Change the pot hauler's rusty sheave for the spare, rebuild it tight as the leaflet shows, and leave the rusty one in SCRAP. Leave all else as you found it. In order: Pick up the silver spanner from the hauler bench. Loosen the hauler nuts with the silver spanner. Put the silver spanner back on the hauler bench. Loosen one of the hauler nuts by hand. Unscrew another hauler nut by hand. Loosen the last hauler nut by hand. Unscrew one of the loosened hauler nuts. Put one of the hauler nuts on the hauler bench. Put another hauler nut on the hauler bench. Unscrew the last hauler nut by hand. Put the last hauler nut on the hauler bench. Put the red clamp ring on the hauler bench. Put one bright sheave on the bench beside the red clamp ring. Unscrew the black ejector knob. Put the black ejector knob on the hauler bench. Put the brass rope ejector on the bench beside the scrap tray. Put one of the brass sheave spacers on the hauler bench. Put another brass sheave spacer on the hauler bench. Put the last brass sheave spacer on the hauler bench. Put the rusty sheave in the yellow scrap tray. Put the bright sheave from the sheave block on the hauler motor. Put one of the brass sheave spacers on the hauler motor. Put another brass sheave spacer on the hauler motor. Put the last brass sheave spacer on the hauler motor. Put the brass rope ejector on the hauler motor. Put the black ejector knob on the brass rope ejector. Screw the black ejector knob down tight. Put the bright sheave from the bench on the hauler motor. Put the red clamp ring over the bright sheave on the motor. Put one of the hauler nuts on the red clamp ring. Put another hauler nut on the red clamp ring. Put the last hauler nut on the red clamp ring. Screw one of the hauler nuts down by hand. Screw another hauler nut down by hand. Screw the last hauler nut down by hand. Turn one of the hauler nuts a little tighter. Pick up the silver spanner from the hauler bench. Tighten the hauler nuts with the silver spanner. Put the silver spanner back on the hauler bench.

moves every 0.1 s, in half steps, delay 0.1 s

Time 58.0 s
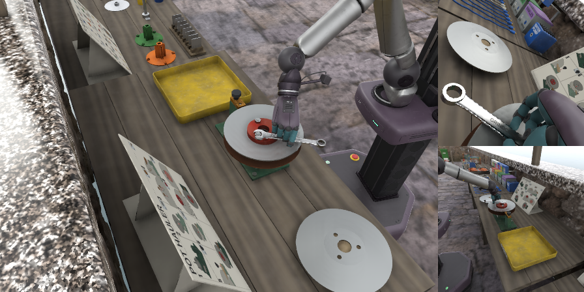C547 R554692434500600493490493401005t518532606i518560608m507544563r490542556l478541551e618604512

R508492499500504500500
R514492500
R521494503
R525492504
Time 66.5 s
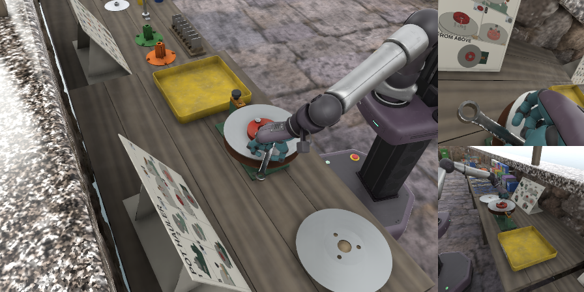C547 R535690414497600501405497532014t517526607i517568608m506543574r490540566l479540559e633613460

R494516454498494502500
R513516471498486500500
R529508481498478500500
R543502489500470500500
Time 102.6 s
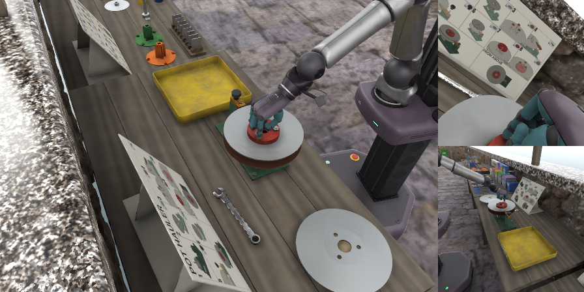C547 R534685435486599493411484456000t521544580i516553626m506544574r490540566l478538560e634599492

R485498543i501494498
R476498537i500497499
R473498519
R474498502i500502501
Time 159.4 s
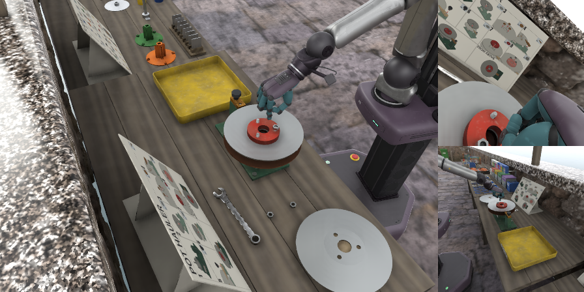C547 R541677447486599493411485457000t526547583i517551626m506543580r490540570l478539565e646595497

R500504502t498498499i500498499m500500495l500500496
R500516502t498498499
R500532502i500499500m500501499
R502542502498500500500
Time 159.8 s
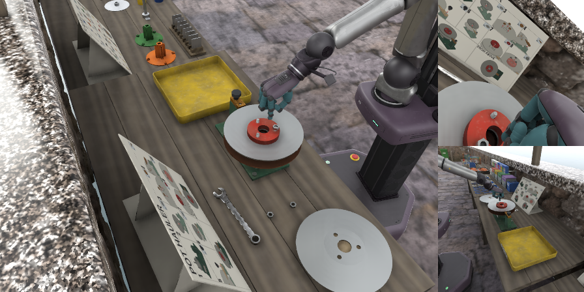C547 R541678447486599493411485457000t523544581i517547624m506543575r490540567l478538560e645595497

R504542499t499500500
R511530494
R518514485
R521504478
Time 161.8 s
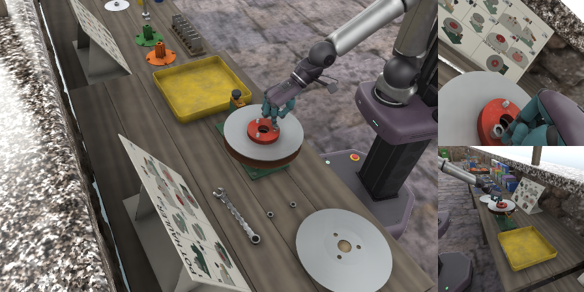C547 R544685448486599493411484457000t521544581i517547624m506544574r490540567l478538560e645595497

R511498470i500502501
R524498472i500501500
R529500481i500499500
R532500495
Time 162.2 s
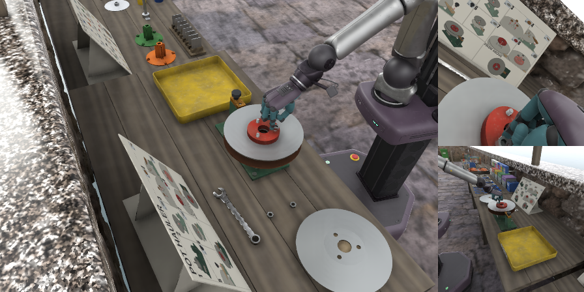C547 R544685443486599493411484457000t521544581i517551625m506544574r490540567l478538560e645595494

R528500509
R524498520i500497499
R519498529i500497499
R518498533
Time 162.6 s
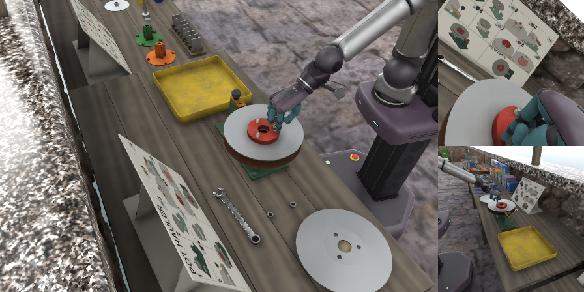C547 R548685442486599493411484456000t521544581i517547624m506544574r490540567l478538560e648594496

R517492529
R514474520i500501500
R498456513502500498500i500501500
R470450513505500493500
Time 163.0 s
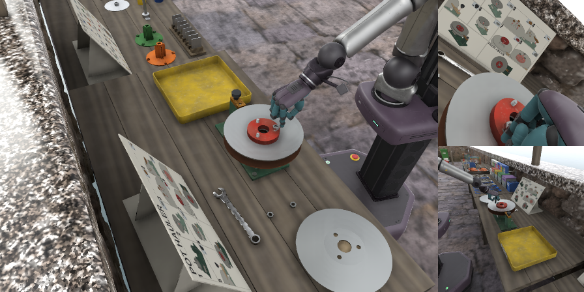C547 R550683446486599493411484457000t521544581i518546624m506544574r490540567l478538560e651594499

R442452516508500486500
R420462520509500482500
R416470521509500482500
R424476519507500485500
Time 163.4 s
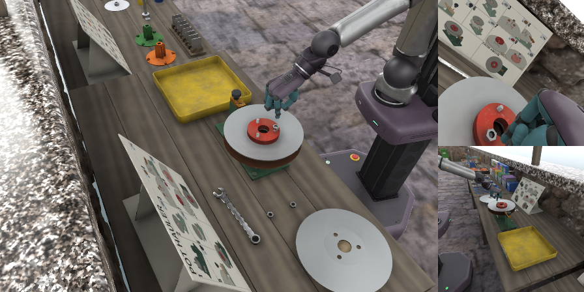C547 R542676449493600496410492457000t521544580i518545624m506544574r490540567l478538560e644595496

R442482514506500487500
R463488510
hold
hold
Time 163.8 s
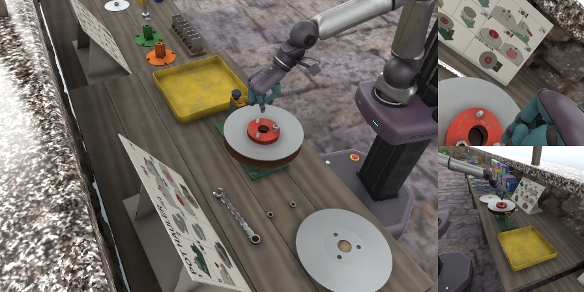C547 R534674451499600500410499456000t521544581i518545624m506544574r490540567l478538560e638597493

hold
hold
hold
Rt499501509i498513503
Rt498489533i497534505
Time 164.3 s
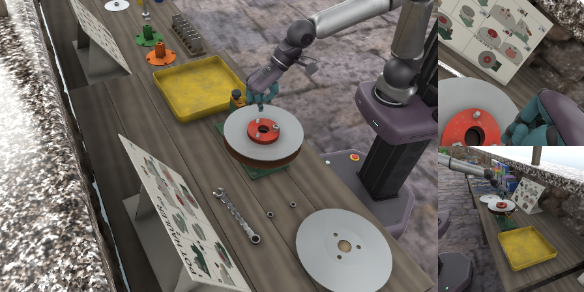C547 R533674451500600500410500456000t521544582i517547624m506544574r490540567l478538560e637597493

Rt494463543i496545503
Rt495446530i499543499l501501500
Rt497456510i500533495
Rt500479499
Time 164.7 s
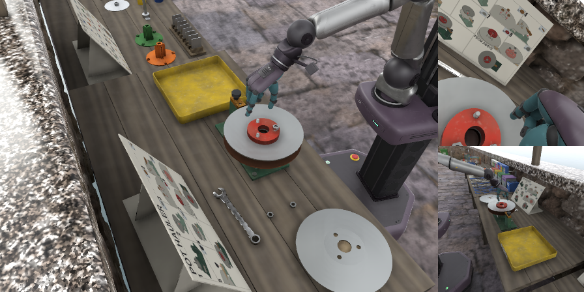C547 R533674451500600500410500456052t515501625i515593627m506544574r490540567l479539560e637597493

Rt500492498
Rt500497499
hold
R502492502t500512501i500492501
R502472502t500516500i500488501
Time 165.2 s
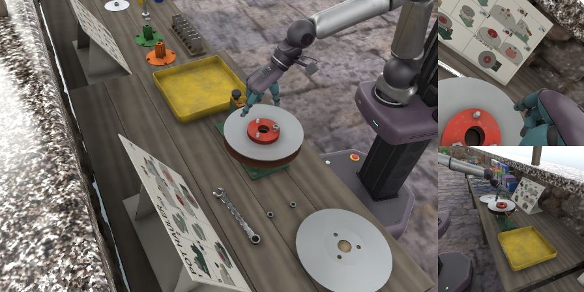C547 R533674451500600500410500456070t515488623i515604624m506544574r490540567l479539560e637597493

R506454501500494500500t499515497i500489500
R515450495500480500500t499511492i500494498
R528458487500468500500t500512484i500491488
R545474476500456500500t501510486i501488482
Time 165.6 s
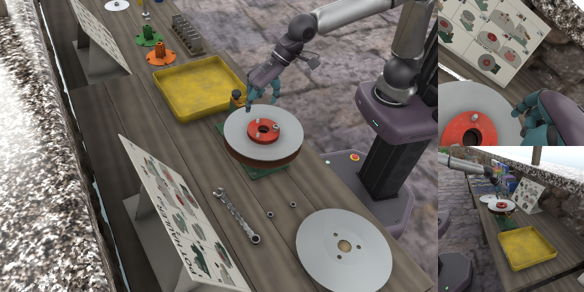C547 R534668451500600500412500452043t515509619i515589625m506544574r490540567l479539560e639597495

R555490468500452500500t501511491i501490485
R555510468500450500500t501510497i501491493
R548526473498448500500t500503499i500499498e497500507
R534546484498448500500t501507498i502491497m500500498r500500498l500500498
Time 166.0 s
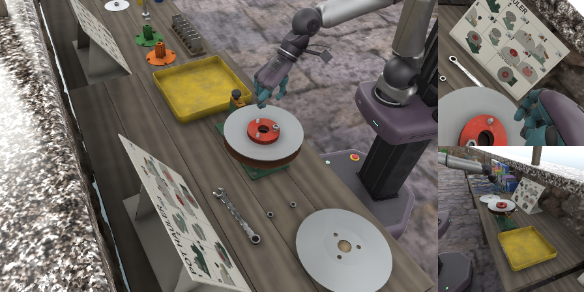C547 R541667446500600500427500432022t516522607i516574608m506544574r490540567l479539560e640596498

R521560490498448500500t500500499i500495500m500499500r500500499l500500499
R510568496500452500500i500496501m500500501
R504566501500456500500t500500501m500500501r500500501l500500501
R502556502500466500500t501507498i502492497m500500499r500500499l501500500
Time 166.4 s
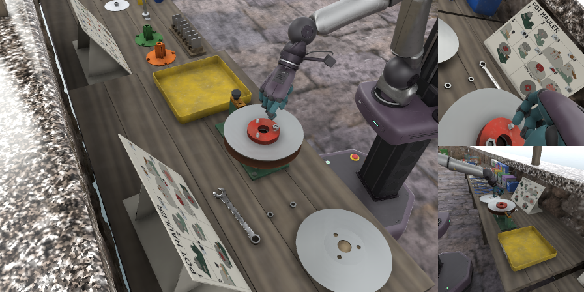C547 R545675444500600500445500416018t517524606i517569607m506543574r490540565l479539559e637597497

R503542504500474500500t500500501i500499500m500500499r500501500
R502526502t500499501m500500501r500500501
Rm500500501r500500501l500500501
Rt500499500
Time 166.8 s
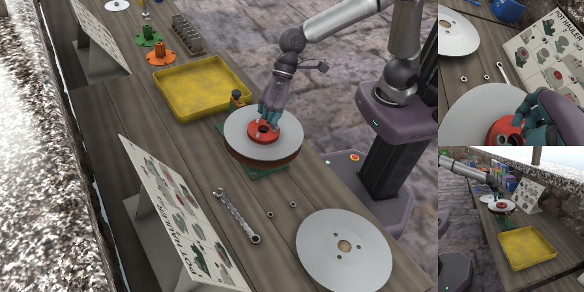C547 R545682444500600500460500409015t517525606i517567607m506543574r490540566l479539559e631599497

Ri500501500
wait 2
R500510502
R500524502
R502532502
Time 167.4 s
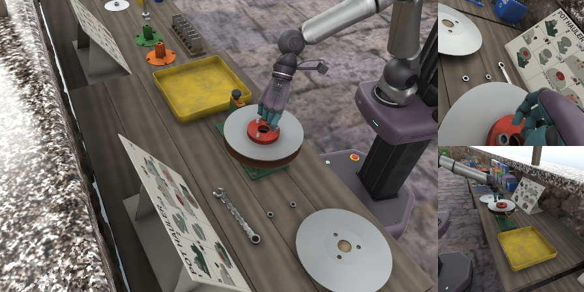C547 R545683444500600500461500408017t517525606i517569608m506543575r490540566l479539560e630599497

R502530502
R502520502
hold
hold
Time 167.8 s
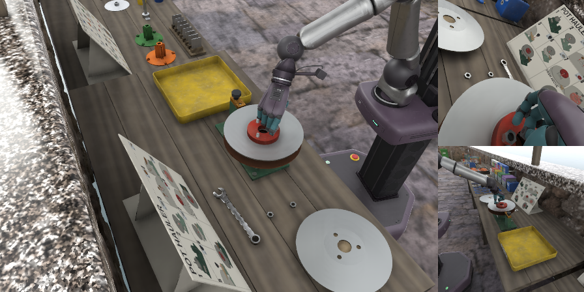C547 R545688444500600500461500408017t517525606i517569608m506543575r490540566l479539560e628600497

hold
hold
Rt501505500i501495500
hold
Ri500495500
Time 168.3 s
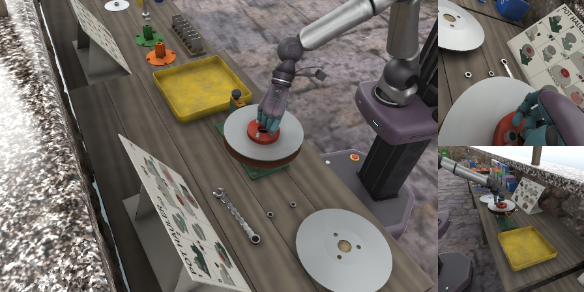C547 R545689444500600500461500408011t517528606i518566608m506543575r490540566l479539560e628600497

Rt500502500i500495500
Ri500495500
Rt500502500i501495500
Rt500503500i501495500
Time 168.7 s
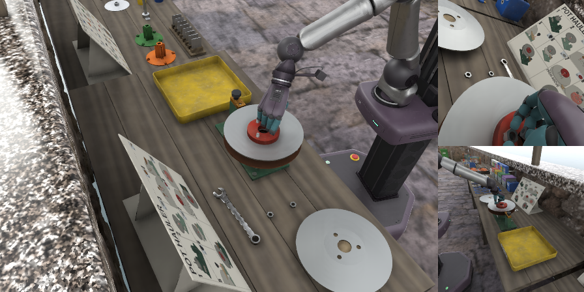C547 R545689444500600500461500408007t517530607i518560608m506543574r490540566l479539560e628600497

Rt500499500i500499500
Rt500502498i500497498m500500499r500500499l500500499
Rt501505497i501495496m500500497r500500497l500500497
Rt501507497i501494496l501500497
